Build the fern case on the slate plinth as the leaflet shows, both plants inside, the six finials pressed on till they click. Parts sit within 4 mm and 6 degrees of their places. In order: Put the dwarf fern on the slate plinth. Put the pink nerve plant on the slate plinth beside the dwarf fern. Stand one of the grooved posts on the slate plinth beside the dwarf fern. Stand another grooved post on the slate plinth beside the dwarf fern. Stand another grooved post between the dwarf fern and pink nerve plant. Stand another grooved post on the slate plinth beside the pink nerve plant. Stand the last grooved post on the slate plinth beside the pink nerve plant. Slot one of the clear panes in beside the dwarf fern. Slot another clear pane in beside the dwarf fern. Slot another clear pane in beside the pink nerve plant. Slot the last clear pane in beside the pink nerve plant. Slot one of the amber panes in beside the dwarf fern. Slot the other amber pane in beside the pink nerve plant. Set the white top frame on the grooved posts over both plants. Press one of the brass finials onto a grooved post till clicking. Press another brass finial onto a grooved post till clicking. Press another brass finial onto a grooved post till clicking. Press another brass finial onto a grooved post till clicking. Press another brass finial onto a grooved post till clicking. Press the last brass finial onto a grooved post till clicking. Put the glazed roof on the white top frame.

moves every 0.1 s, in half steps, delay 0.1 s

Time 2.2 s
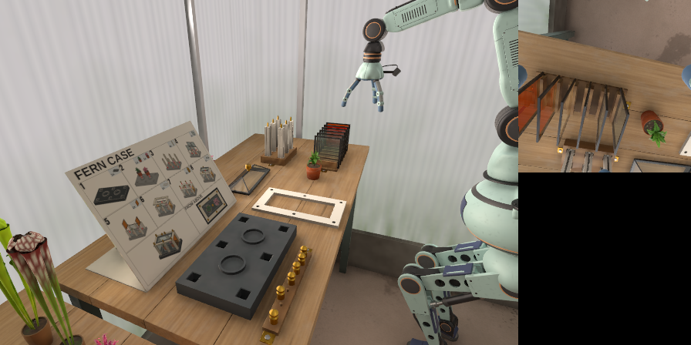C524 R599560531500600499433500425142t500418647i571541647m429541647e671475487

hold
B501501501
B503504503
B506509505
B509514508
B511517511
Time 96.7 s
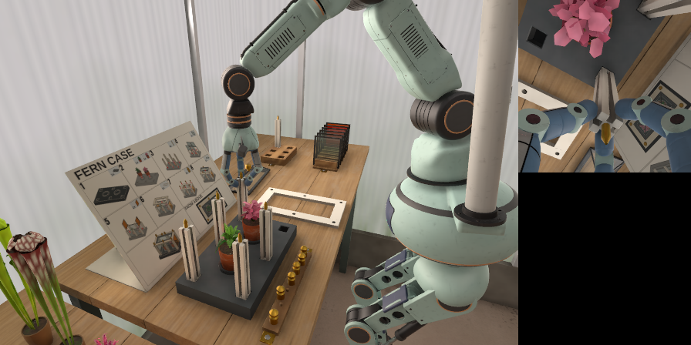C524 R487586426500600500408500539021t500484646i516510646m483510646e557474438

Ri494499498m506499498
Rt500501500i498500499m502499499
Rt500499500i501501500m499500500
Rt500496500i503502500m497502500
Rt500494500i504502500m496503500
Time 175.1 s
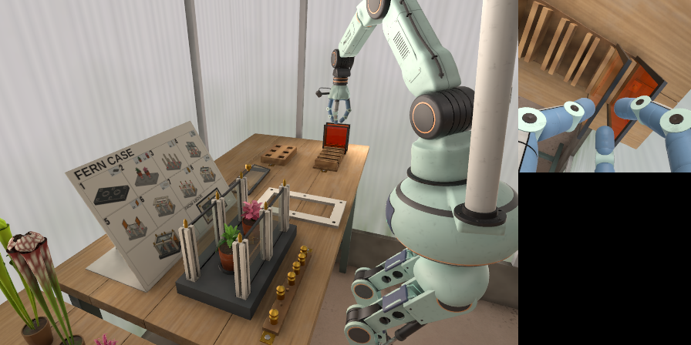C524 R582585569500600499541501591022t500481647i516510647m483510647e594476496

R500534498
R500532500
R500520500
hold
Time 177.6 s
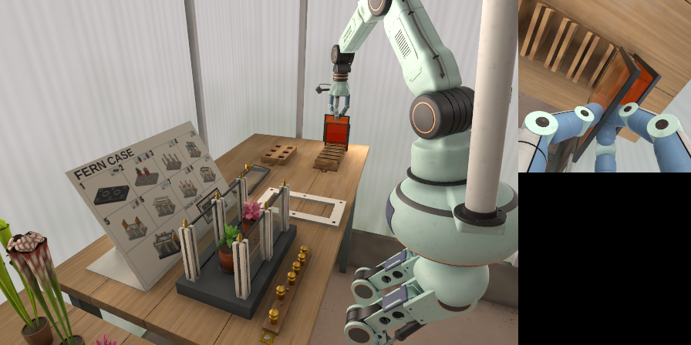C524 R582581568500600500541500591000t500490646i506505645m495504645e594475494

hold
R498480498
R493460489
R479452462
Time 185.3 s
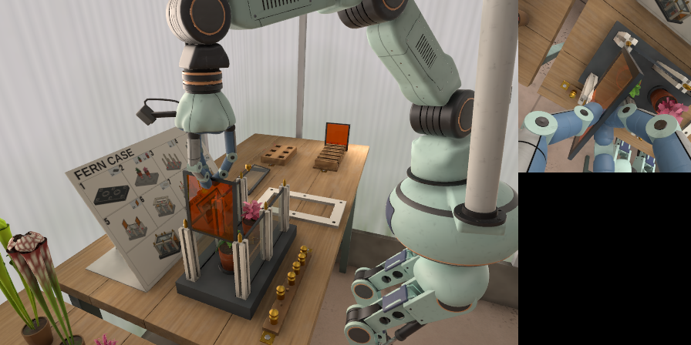C524 R477556366498600499533502594000t500490646i504504644m493503646e552483411

Rt501522486
Rt501522486
R500502500t501522487m512485490
R496514502498500498500t501522487i480480479
R494530505497500494500t501522487
R494544505497500494500t501522486
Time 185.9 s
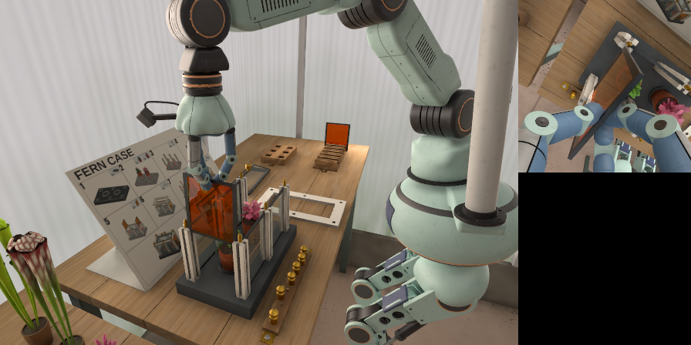C524 R477557366499600498534502594000t500489646i504504644m493503646e552484411

R496556504496500496500
R498568502
R500578500
R500578500
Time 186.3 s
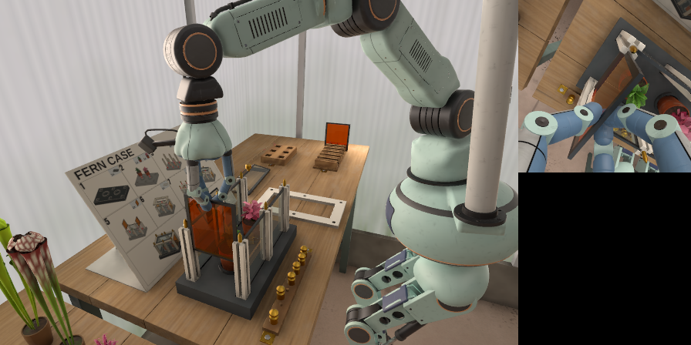C524 R476569367502600496534503594000t500489646i504504644m493503646e548488411

R500570500
R500552500
R502534500t501517490i483487485m510491493
R502516500t500506497i495494496m503496498
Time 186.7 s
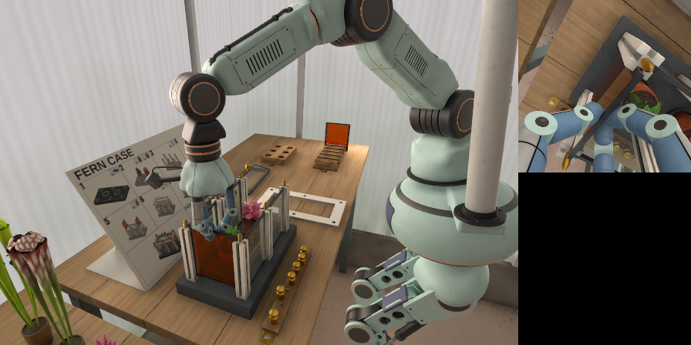C524 R476584367503600496534503594000t500489646i504504644m493503646e545492410

R500504500t500499500i501500500m499500500
Rt500497500i503501500m497501500
Rt500496500i504502500m496502500
Rt500492500i510505501m492505500
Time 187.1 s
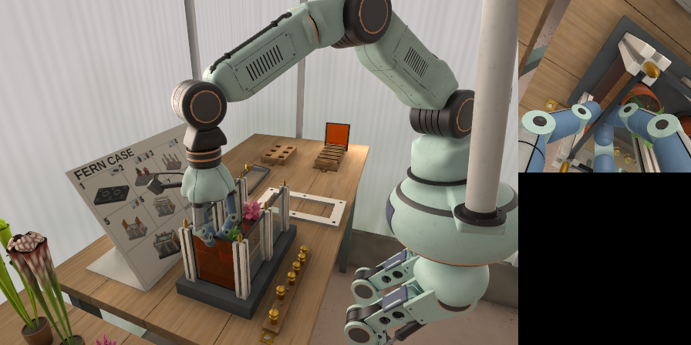C524 R476586367502600496534503594004t500487647i506505645m492504647e545492409

Ri510505502m492505500
Rt500497500i507503502m495504500
hold
hold
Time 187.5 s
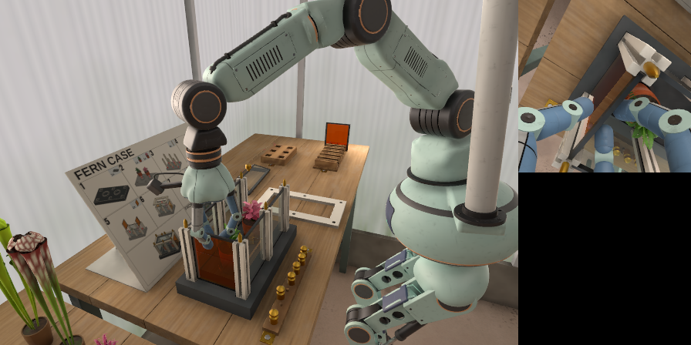C524 R476587367502600496534503594022t500480647i515509646m484508646e545492409

Rt500501500
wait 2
R500482500
R502460504
R510440519
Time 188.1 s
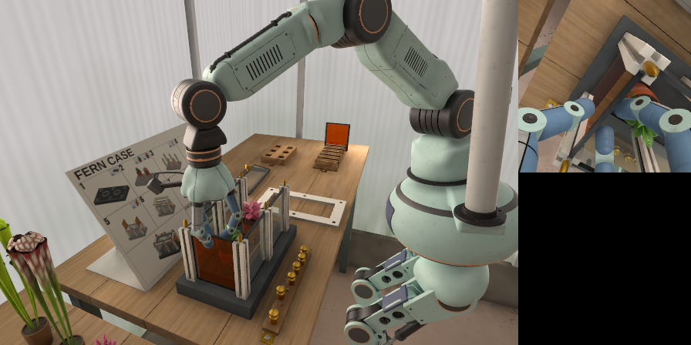C524 R476585367502600496534503594022t500481647i516510647m484509647e545492410

R521434540
R534454565
R547482584
R550498593502500498500
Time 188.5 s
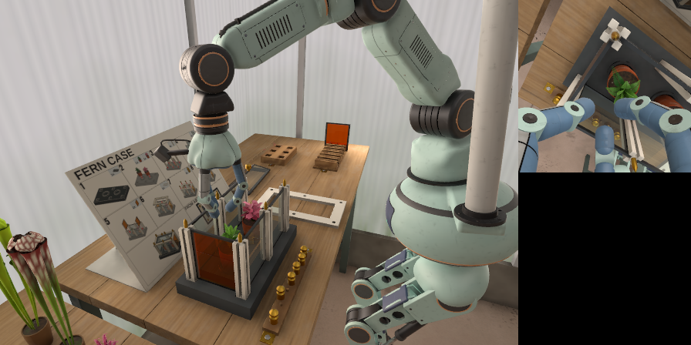C524 R480573375502600496534503594022t500481647i516509647m484509647e552482416

R552502595
R552502595502502500500
R552500595
R550500595
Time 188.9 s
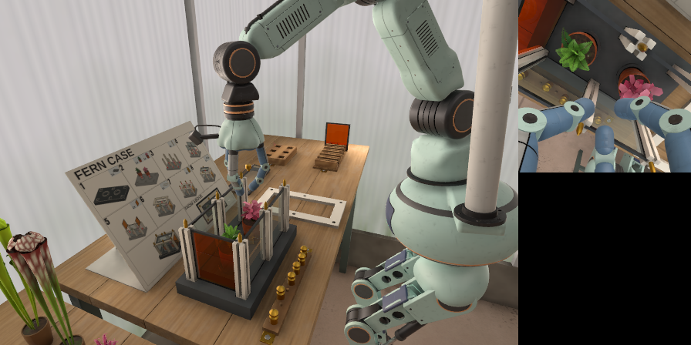C524 R491573396502600496534503594022t500481647i516509647m484509647e562471428

R550502595
R550502593
R550502591502502498500
R550502593
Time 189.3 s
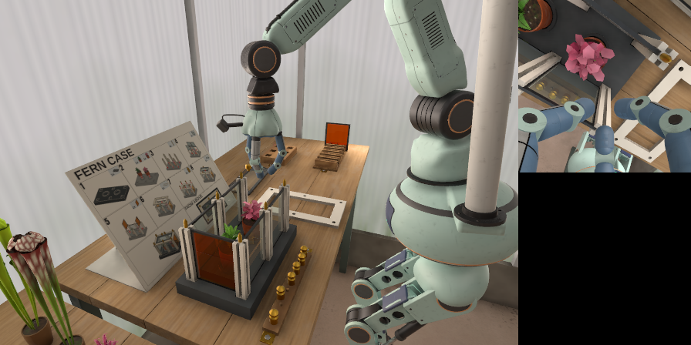C524 R502573417501600496534503594022t500481647i516509647m484509647e572464437

R550500595
R552500595502500500500
R552502595
R550502595
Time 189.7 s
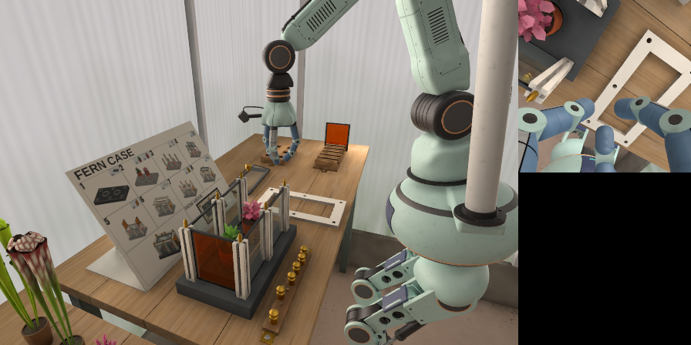C524 R513574437501600496536503593022t500481647i516509647m484509647e582459443

R550502595502502498500
R550500593
R550500593
R552502595
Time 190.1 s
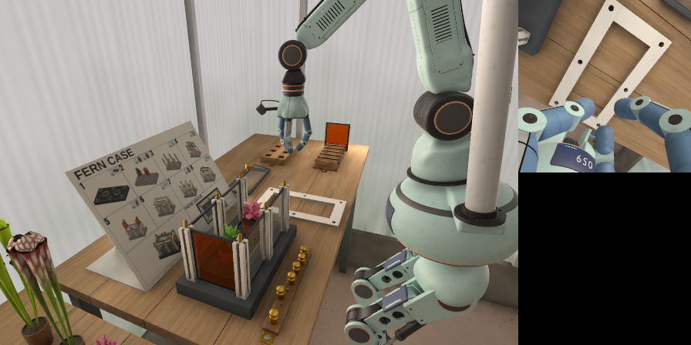C524 R524574458501600497536503593022t500481647i516509647m484509647e590457447

R550502595504502500500
R548502593
R548500593
R550502595
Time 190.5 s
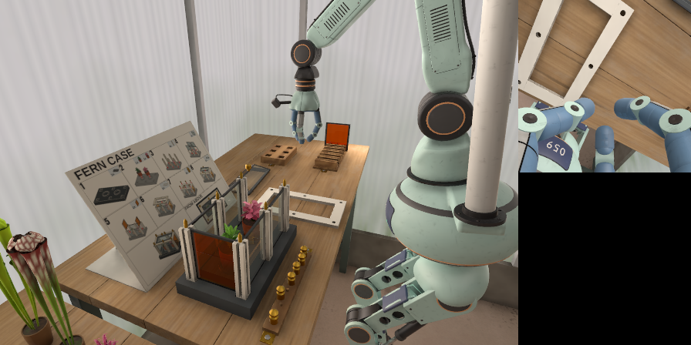C524 R535574479500600497537502593022t500481647i516509647m484509647e593456449

R552502597
R550502597502502498500
R550500597
R550502595
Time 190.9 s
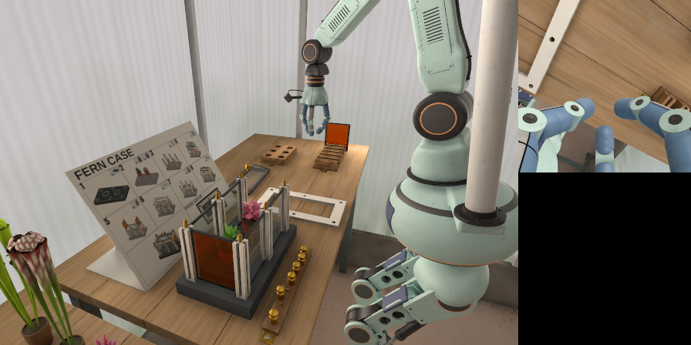C524 R545575500500600497538502593022t500481647i516509647m484509647e593457453

R552502597
R552502597
R550502597504502500500
R548502595
